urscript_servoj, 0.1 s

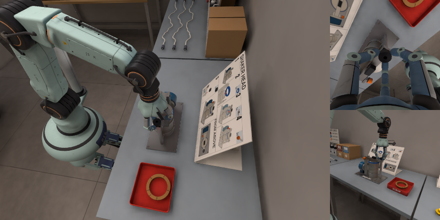R joints 16 2 97 3 69 161, 407 -112 197, 1 0 -100, -100 -4 -1, 30, tips 0 -23 147, 20 11 146, -19 11 147. Torso joints 181. Camera 506 -439 731, -11 58 -81, 99 6 -9
servoj([0.2834, 0.0429, 1.7014, 0.0578, 1.2121, 2.8059])
rq_move(202)
set_thumb([0.000, -0.023, 0.147])
set_index([0.020, 0.011, 0.146])
set_middle([-0.019, 0.011, 0.147])
set_torso([0.181])

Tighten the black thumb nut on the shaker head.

servoj([0.2844, 0.0440, 1.6994, 0.0600, 1.2142, 2.3667])
rq_move(178)
set_thumb([0.000, -0.029, 0.147])
set_index([0.027, 0.015, 0.146])
set_middle([-0.026, 0.015, 0.147])
